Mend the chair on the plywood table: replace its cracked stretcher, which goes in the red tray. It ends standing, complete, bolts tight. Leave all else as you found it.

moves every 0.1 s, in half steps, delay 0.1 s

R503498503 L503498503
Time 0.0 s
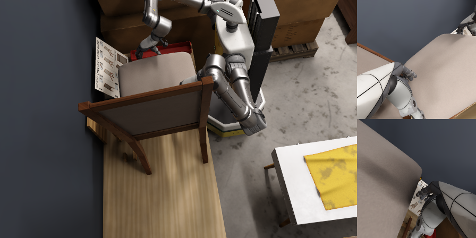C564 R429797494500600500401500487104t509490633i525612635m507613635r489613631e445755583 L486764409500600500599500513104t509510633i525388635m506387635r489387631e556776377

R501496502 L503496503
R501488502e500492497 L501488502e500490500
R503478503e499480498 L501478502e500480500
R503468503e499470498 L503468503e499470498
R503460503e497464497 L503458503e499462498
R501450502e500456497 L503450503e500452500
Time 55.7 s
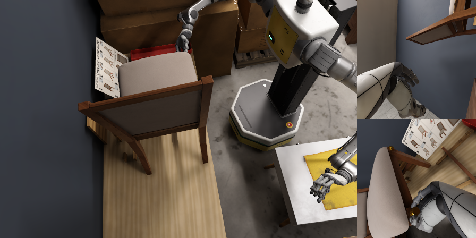C564 R478798498519501402427567487018t516532634i527565634m506568635r489547560e541795615 L617806299434513426549583471057t513486634i525413635m506412635r489411631e711790394

R502504500481502598500t504536485
R502504502483502584500t504536485
R500504502485502567500t504536484
R500506502489502541500t504535485
Rt504536484
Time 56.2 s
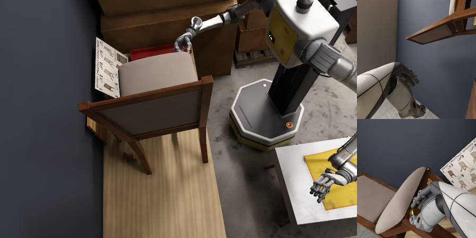C564 R478798498518502402402496482018t516532634i527565634m506568635r489547560e562827596 L617806299434513426549583471057t513486634i525413635m506412635r489411631e711790394

Rt504536485
Rt504536485
Rt503531488i497487495m500483492
R498504502t501513496i498495498m500493497
Rt500499500i500501500m499500500
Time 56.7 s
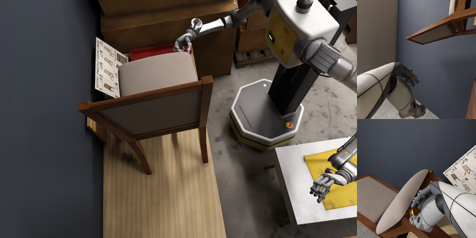C564 R478798498517501401402492483018t516532634i527565635m506568635r489547560e565831591 L617806299434513426549583471057t513486634i525413635m506412635r489411631e711790394

Rm500501500
Rm500501500
Rt500501500i500501500m500501500
Rt500500499i500502500m500502500
Rt499496499i500506500m500506500r500499502
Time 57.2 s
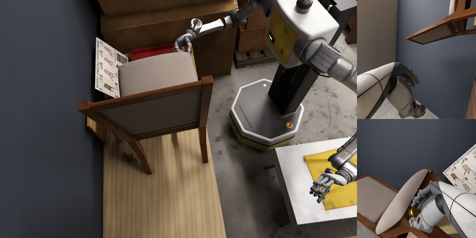C564 R478799498517500401402493483024t515529634i527568635m506570635r489547560e565831591 L617806299434513426549583471057t513486634i525413635m506412635r489411631e711790394

Rt499492499i499511500m501509500r500498506
Rt498490500i499512500m501511500r500497507
Ri499510500m501509500r500498507
Rm500505500r500499505
hold
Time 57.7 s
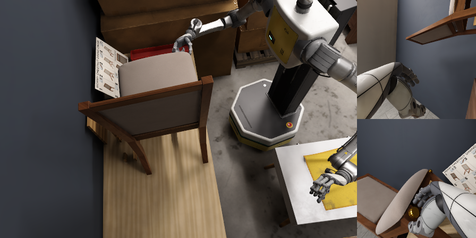C564 R478799498517500402402493483048t513519634i526582635m507583635r489544569e565831590 L617806299434513426549583471057t513486634i525413635m506412635r489411631e711790394

hold
Rr500500501
R501498506
R500498514
R496500530
R494500548500500498500
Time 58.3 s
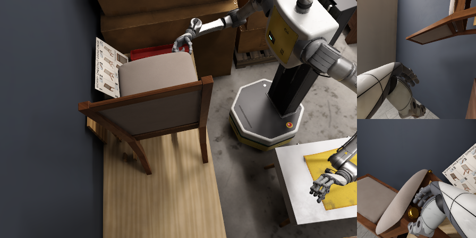C564 R477799500517500402402493483050t513518634i526583635m507584635r489544571e565831591 L617806299434513426549583471057t513486634i525413635m506412635r489411631e711790394

R495498540510500469500
R498496518521500432500
R501494504526502409500
R502496502526504397500
R500498502527508389500
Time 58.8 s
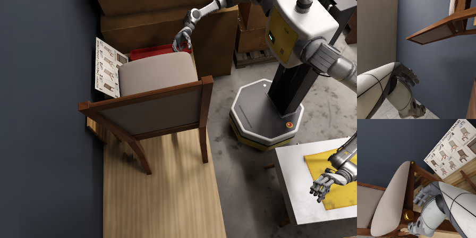C564 R477799506518505402411544486050t513518634i526583635m507584635r489544571e555809613 L617806299434513426549583471057t513486634i525413635m506412635r489411631e711790394

R499498504529510387500
R499498504529510389500
R500498502527508389500
R500498502525508388500
R502496500523510388500
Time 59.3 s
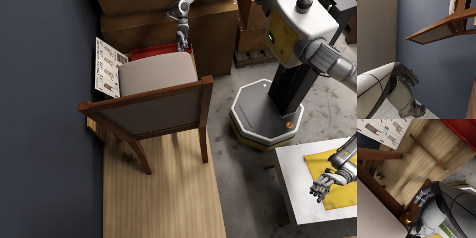C564 R476799506517509402490599508050t513518634i526583635m507584635r489544571e532777617 L617806299434513426549583471057t513486634i525413635m506412635r489411631e711790394

R502496498523510388500
R502496498523510388500
R502496498521510388500
R503498496521512390500
R503498496521512390500
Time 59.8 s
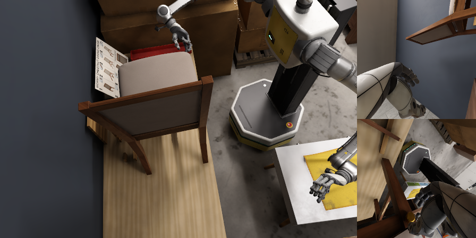C564 R476799507517513402579557521050t513518634i526583635m507584635r489544571e517776602 L617806299434513426549583471057t513486634i525413635m506412635r489411631e711790394

R504498497519514388500
R504498499519514388500
R504500499517514387500
R502500498517516389500
R502500498517518389500
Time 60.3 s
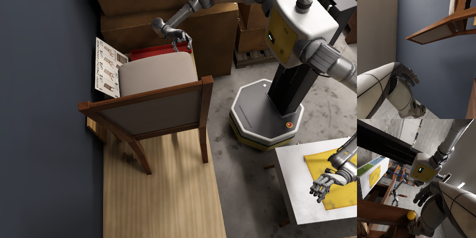C564 R476799506518515403591460511050t513518634i526583635m507584635r489544571e514786592 L617806299434513426549583471057t513486634i525413635m506412635r489411631e711790394

R502500500517518387500e542532534
R502500500517518387500
R502500500517518387500
R502500500517518387500
R502500502517518387500
